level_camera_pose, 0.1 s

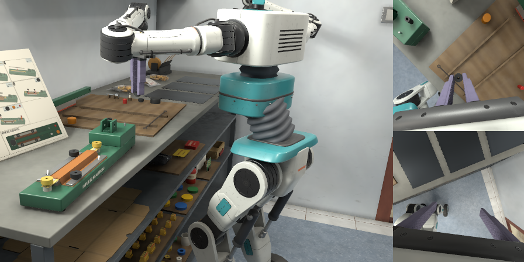R 236 230 1912, 0 100 0, 73 0 69, 128. L -188 298 1366, -1 100 1, -68 -1 73, 24. Base. Camera 428, 2 30 95, 100 -5 0
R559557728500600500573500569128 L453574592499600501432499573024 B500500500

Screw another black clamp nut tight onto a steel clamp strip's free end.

L451573578499600500422499562000
